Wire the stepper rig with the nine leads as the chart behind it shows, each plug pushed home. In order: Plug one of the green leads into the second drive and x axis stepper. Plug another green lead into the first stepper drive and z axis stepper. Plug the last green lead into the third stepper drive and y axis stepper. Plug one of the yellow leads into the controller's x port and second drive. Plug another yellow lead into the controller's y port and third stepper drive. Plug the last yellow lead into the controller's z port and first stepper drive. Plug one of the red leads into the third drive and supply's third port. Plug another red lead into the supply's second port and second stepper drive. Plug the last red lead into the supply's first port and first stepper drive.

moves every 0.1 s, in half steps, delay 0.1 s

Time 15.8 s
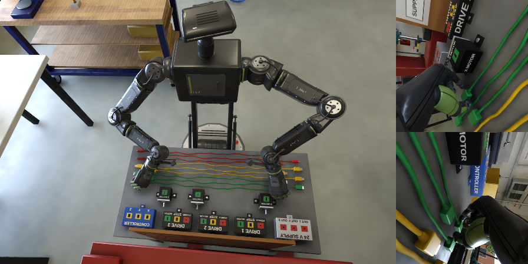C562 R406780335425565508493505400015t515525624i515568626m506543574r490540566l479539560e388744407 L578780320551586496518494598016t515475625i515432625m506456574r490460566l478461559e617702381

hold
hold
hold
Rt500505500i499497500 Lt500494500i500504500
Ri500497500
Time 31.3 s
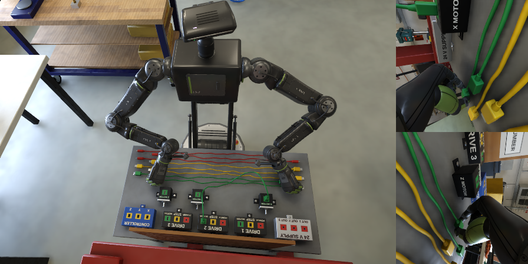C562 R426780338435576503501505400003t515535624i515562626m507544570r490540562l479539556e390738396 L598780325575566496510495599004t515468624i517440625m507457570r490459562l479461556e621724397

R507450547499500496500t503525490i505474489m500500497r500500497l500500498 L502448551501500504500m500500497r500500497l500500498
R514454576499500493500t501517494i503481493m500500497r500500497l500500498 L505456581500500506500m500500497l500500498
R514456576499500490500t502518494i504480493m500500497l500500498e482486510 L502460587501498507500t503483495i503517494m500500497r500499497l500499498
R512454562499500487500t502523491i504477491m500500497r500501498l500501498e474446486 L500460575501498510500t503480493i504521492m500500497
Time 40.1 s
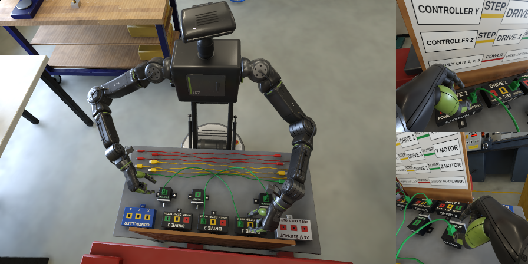C562 R434757323574567490495490401016t515525624i515568626m506544571r490541563l478539556e370722422 L538759285434575504509503600016t516475625i515431625m506457569r490460563l478461556e601735378

R470436526504500529500m500500502r500500502l500500502 L540420534498500480500m500500502r500500501l500500502
R477464525505500533500m500500502l500500502 L541440549500500473500m500500502r500500501
R483484523506500534500 L539464559499500469500m500500502l501500501
R486496520505502536500 L536484565499502466500m500500502l501500501e542464532
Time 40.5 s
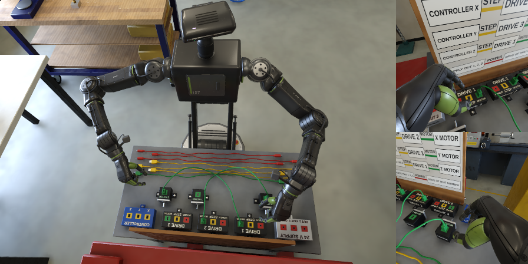C562 R426744329556582491497492400016t515525624i515568626m506544574r490540566l478539559e366711426 L548742293449586502509503600016t515475624i515431625m506457572r490460566l478461559e609726380

R490504519505502536500 L531494566499502466500e538464531
R490508519506500537500 L531498566498502464500m500499502
R492510518506500537500 L529500566498502464500
R495510518503502537500 L529500566499500466500
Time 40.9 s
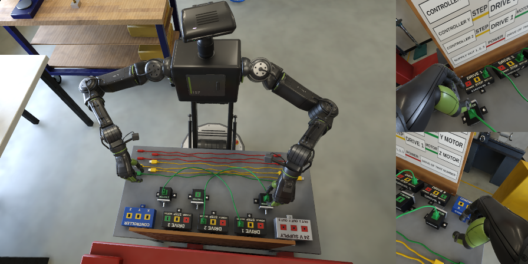C562 R422746333532595495497495400016t515525624i515568626m506544574r490540566l478539559e366709425 L556741307473596501510502599016t515475624i515431625m506457574r490460566l479461560e618718388

R493512519503502537500 L530500564501500465500
R492512518505500536500 L530502564501502465500
R492512518505500536500 L530504561499502466500
R495514518506500537500 L529506557499500466500
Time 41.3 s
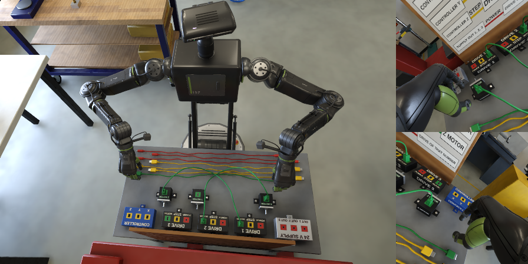C562 R420749336508600497497497400016t515525624i515568626m506544574r490540566l478539559e367711421 L563742320496600500511500599016t515475624i515431625m506457574r490460566l479461560e623713394

R495514518506502537500 L527512551499500463500
R492514518505502536500 L524516540501502465500
R492516518505502536500 L524522530499502466500
R492516518506500537500e515512466 L523528523498500464500
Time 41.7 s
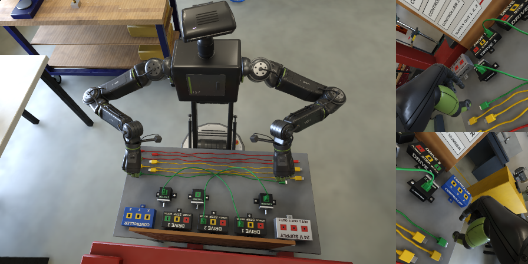C562 R416752340478598501496500400016t515525624i515568626m506544574r490540566l478539559e370715415 L571745331525597499511498599016t515475624i515431625m506457574r490460566l479461560e625711397

R492518518506500537500e516514467 L519534513498500464500
R492520518503502537500 L518540505499500466500
R492528518505502536500 L515546502498500464500
R493534517506502537500 L514552501498500464500
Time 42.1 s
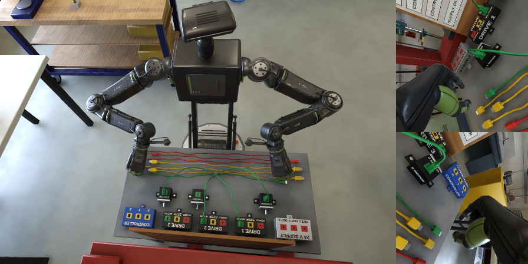C562 R414757344452588505494503400016t515525624i515568626m506544574r490540566l478539559e373719408 L576753333550587498510497599016t515475624i515431625m506457574r490460566l479461560e623715395

R496546514506502537500 L508562501498502464500
R498558510505500536500 L504572502499502466500
R500562506502500530500 L500568503499500472500
R503556503501500523500 L498558504499500477500
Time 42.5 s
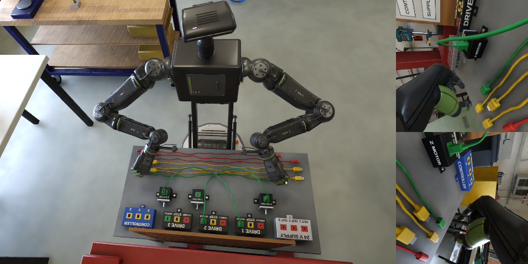C562 R412765346433573509492505400016t515525624i515568626m506544574r490540566l478539559e379727402 L579765332568573497509495599016t515475624i515431625m506457574r490460566l479461560e617724391

R503534503501500513500 L497534503
R500510503501500504500 L499508501499502496500
R500498503 L500498503
L500498503500500500500
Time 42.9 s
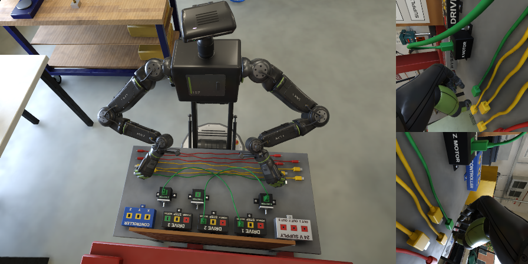C562 R412773346425565510491505401016t515525624i515568626m506544574r490540566l478539559e383732400 L578773332576565496509495599016t515475624i515431625m506457574r490460566l479461560e614730389

R499500501
R493506498 L503504500500508500500
R486512499500498500500 L504510502500516500500
R486518502 L505514503501522501500
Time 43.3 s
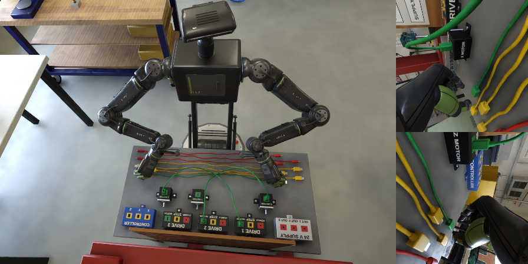C562 R411774346425566510492505400016t515525624i515568626m506544574r490540566l478539559e382732401 L579774332575565493513495599016t515475624i515431625m506457574r490460566l479461560e614729390

R489520502500498500500 L507516502500524503500e525474523
R494516502 L506520500499518501500
R499514501 L503520500500510500500
R500514500 L501516501
